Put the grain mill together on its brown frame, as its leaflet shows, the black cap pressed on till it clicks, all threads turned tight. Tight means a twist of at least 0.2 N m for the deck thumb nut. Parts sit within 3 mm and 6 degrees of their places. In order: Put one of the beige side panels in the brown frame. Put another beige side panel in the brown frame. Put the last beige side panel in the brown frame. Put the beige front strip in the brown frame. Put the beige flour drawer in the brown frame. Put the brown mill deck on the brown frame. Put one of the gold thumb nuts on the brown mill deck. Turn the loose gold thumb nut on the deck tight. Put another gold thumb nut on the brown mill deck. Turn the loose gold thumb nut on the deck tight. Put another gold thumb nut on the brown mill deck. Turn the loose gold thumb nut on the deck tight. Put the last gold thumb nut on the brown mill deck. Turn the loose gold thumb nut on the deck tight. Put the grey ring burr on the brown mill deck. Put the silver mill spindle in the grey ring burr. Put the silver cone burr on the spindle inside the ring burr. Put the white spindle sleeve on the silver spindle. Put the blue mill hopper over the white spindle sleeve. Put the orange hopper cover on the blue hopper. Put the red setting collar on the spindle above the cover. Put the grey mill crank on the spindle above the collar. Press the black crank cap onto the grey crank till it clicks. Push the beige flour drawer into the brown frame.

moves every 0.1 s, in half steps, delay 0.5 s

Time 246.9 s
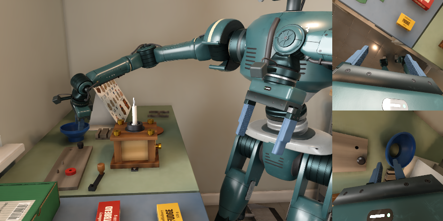C516 R409589502475589539451454574030e481519523 L548555378471595488462500592101e613508328

R489542516
R491534514
R493526510
R495514506
hold
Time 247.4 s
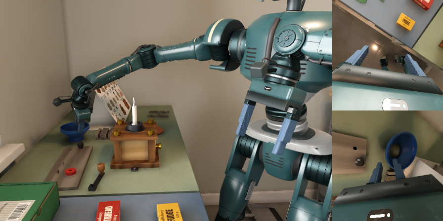C516 R408594505475589539451454574030e481521522 L548555378471595488462500593101e613508328

hold
hold
R500500500500500500470
hold
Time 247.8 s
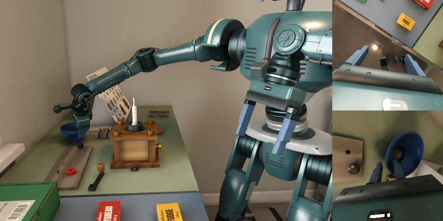C516 R406601507475589538451455575030e480523520 L548555378471595488462500593101e613508328

hold
hold
hold
hold
R500494500
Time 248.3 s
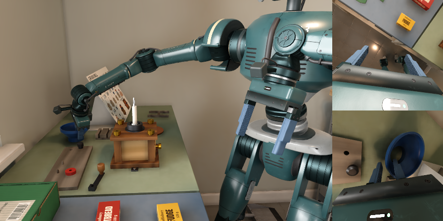C516 R406601507475589538451455575023e480523520 L548555378471595488462500592101e613508328

R500482500
R506462495
R520438487501502502500
R540420473501504502500
